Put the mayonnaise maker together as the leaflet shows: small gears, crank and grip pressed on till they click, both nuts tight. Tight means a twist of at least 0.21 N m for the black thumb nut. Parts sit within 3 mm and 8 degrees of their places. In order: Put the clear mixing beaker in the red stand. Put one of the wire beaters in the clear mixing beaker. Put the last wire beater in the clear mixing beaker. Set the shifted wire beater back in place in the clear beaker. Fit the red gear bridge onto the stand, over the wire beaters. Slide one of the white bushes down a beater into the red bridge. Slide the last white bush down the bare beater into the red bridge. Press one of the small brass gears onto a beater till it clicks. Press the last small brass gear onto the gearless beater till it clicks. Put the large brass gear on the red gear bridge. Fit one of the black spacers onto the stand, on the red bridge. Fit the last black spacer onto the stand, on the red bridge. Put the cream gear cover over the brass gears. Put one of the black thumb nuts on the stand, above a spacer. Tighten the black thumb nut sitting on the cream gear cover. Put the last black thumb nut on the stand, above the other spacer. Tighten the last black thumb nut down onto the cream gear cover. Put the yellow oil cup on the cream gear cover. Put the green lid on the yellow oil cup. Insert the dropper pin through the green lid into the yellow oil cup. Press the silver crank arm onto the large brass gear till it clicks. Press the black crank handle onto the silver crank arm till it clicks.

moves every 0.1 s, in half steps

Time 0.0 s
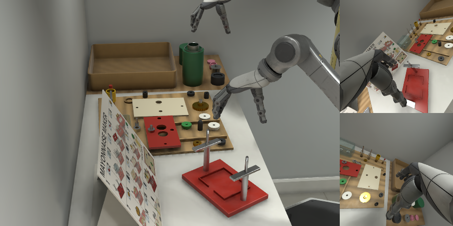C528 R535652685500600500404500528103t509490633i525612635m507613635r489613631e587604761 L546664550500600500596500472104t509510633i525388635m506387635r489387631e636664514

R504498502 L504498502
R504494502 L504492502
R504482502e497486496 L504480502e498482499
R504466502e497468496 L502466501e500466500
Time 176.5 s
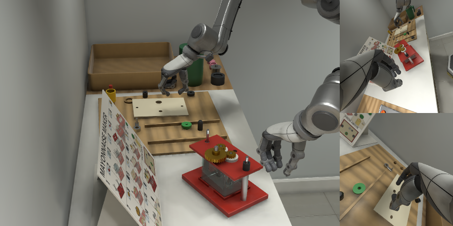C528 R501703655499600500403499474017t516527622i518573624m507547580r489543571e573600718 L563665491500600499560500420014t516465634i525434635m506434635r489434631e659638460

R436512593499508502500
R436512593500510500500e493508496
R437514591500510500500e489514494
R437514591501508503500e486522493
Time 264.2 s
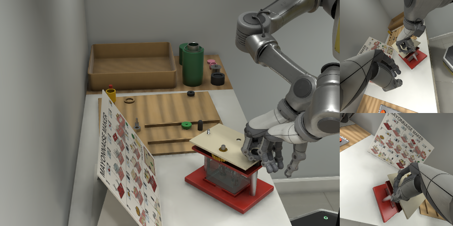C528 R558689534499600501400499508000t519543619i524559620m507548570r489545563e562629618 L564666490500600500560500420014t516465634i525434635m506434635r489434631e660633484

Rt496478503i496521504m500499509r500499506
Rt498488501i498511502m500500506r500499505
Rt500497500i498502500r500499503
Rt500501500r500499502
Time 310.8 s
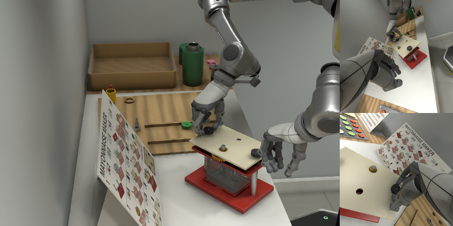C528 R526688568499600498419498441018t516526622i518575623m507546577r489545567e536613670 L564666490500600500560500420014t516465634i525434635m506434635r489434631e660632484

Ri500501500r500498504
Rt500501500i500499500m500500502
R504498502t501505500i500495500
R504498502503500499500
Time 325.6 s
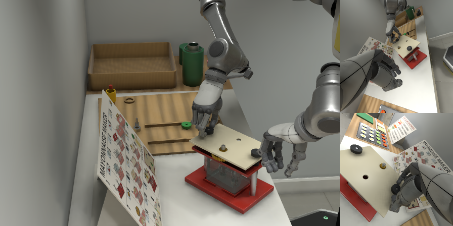C528 R526688568499600498450498413022t515524622i517578624m507547580r489543571e535610676 L564666490500600500560500420014t516465634i525434635m506434635r489434631e660632484

hold
Rt500503500i500496500
R502500505t501505500i501495500
R502500505501498498500i501495500
Rt501504500i501495500
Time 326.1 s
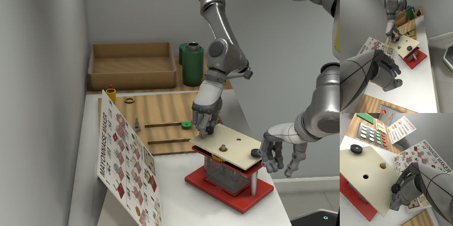C528 R526689568499600498451498413016t516528622i518574624m507547580r489543571e535610676 L564666490500600500560500420014t516465634i525434635m506434635r489434631e660632484

R502498501500500500500t501504500i499500500
Rt501504500
Rt500504499i501494498
Rt501513496i503484494m500500497r500501498
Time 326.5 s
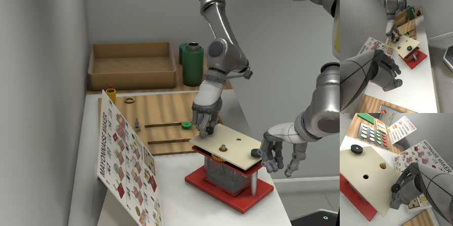C528 R527688568499600498451498413013t516530622i517573624m507547580r489543571e535610676 L564666490500600500560500420014t516465634i525434635m506434635r489434631e660632484

R501498503t502522492i505477489r500500497
Rt502524491i504476488m500500496r500500497
Rt502525491i503476488m500500497r500500497
Rt503524491m500500497r500500497
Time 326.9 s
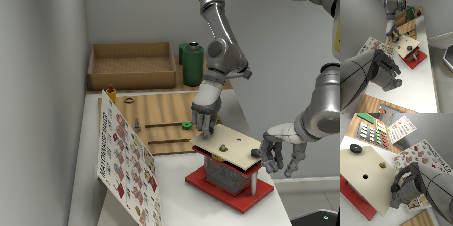C528 R526689568500600498450498413010t517532621i525569623m507547576r489543567e535610676 L563666490500600500560500420014t516465634i525434635m506434635r489434631e660632484

Rt503524491m500500497r500500497
Rt503524491m500500497r500501497
R500498504500504500500t503525491m500500497r500501497
R500498504500524500500t503525491m500500497r500501497
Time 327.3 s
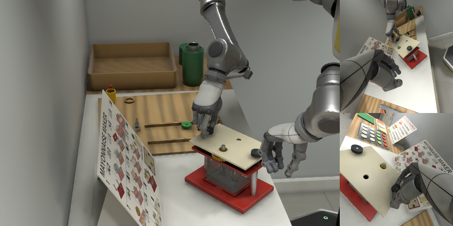C528 R527689568500600498451498413010t517531622i519570623m507547572r489544564e535610676 L564666490500600500560500420014t516465634i525434635m506434635r489434631e660632484

R503498504500546500500t504525491i503477489m500500497
R503496504499556502500t504525491m500501497r500501498e502520467
R500498504499554502500t504525491
R500498504500536500500t503524490m500501499r500502499
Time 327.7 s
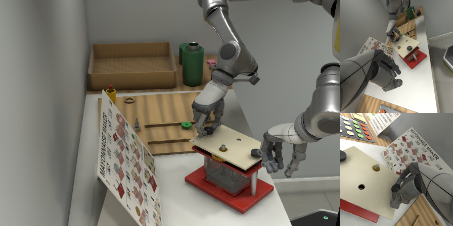C528 R527689568499600498424498436011t517532622i519570623m507548568r489545561e535614672 L564666490500600500560500420014t516465634i525434635m506434635r489434631e660632484

hold
hold
hold
Rt502513496i501487495
Rt500500501i500499500
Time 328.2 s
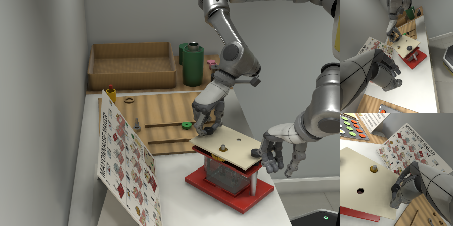C528 R527689568499600499420499440012t517531622i519570623m507548568r489547560e536614670 L564666490500600500560500420014t516465634i525434635m506434635r489434631e660632484

Rt500499500i500501500
hold
R503498504t500500499
Rt500499500i500500499
Rt499496500i499503500
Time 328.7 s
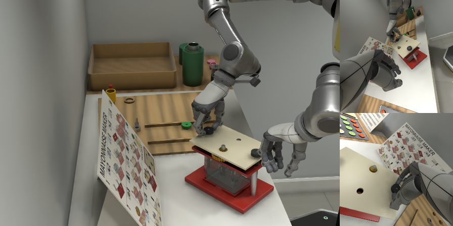C528 R527688568499600499420499441015t516529622i519573624m507548568r489547560e536614670 L564666490500600500560500420014t516465634i525434635m506434635r489434631e660632484

hold
Rt500498500i500503500
Ri500501500m500499504r500498504
Ri499500500m500499506r500499505
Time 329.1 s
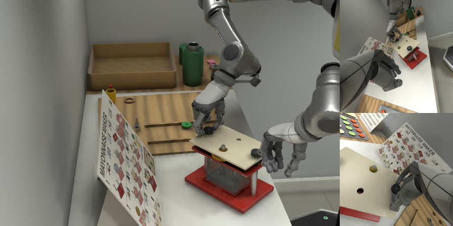C528 R527688568499600499420499441020t516526622i519576624m507548568r489547560e536614670 L564666490500600500560500420014t516465634i525434635m506434635r489434631e660632484

Rm500500506r500499506
Rm500500507r500499506
Rm500500506
Rr500498504
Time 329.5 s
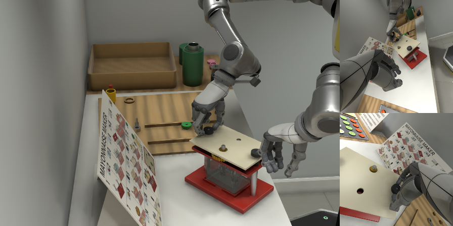C528 R527688568499600499420499441019t516526622i517576624m507547578r489544569e536614670 L564666490500600500560500420014t516465634i525434635m506434635r489434631e660632484

R501486503t499496500i499503500m500500502r500499502
R501464503t499493500i499507500
R488450519
R466454548e496462546
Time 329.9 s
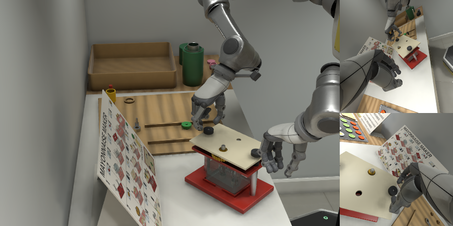C528 R526683569499600499420499441028t515520622i516581624m507547580r489543571e535610672 L564666490500600500560500420014t516465634i525434635m506434635r489434631e660632484

R442470571e496470568
R432490586e499486576
R429506589500498500500e501496575
R429512589
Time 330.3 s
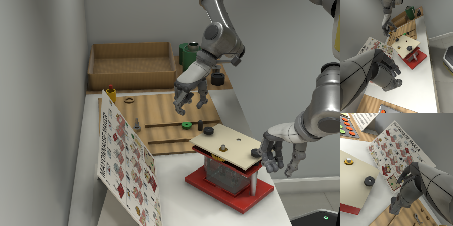C528 R512680585499600499420498440029t515519622i516583624m507547580r489543571e535606689 L564666491500600500560500420014t516465634i525434635m506434635r489434631e660632484

R429512587
R429514587
R429514589e511498557
R429512589
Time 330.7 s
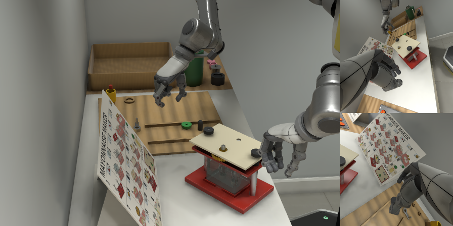C528 R499683601499600499420498440029t515519622i516583624m507547580r489543571e537606703 L564666490500600500560500420014t516465634i525434635m506434635r489434631e660632484

R429512589
R429514587
R429512587500498500500
R429512587e509492525
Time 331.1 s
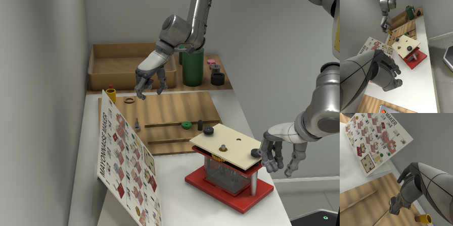C528 R481686622499600499421499439029t515519622i516583624m507547580r489543571e540606714 L564666490500600500560500420014t516465634i525434635m506434635r489434631e660632484

R429512587e507492517
R429512587e505494512
R429514587e501500503
R429512587501500503500e497502494
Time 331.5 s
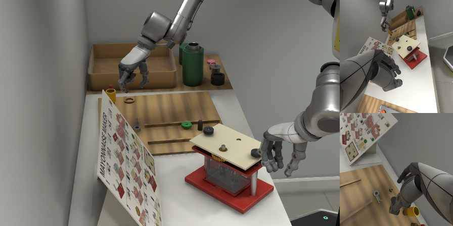C528 R466689640499600499421499439029t515519622i516583624m507547580r489543571e541604717 L564665491500600500560500420014t516465634i525434635m506434635r489434631e660632484

R429514587e494504486
R430514585e491516482
R433518580
R440526575
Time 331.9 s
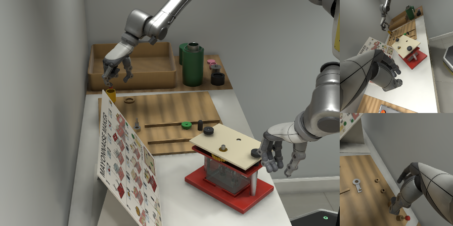C528 R450693658499600498421498439029t515519622i516583624m507547580r489543571e540607716 L564665490500600500560500420014t516465634i525434635m506434635r489434631e660632484

R457532556502498501500
R475532534
R490524515
R500510504
